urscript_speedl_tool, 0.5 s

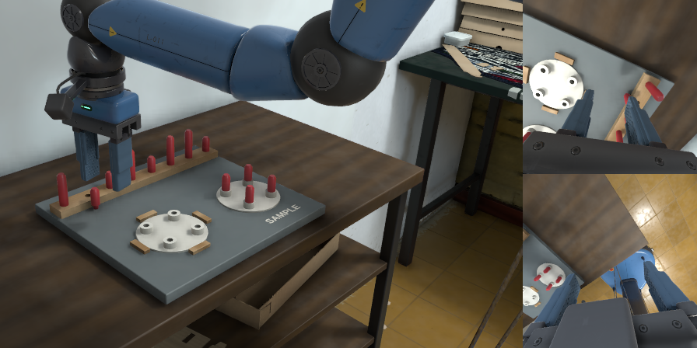R 190 254 1020, 0 100 0, 94 0 34, 94. L -195 403 770, 1 100 0, -88 0 48, 46. Base. Camera 493, 2 45 89, 100 -5 0

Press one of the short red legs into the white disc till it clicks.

speedl(in_tool([0.000, 0.000, 0.000, 0.00, 0.00, 0.00]), a=5) # right
rq_move(0) # right
speedl(in_tool([-0.019, 0.056, 0.030, 0.01, 0.01, 0.32]), a=5) # left
rq_move(173) # left
set_base([0.000, 0.000, 0.000])
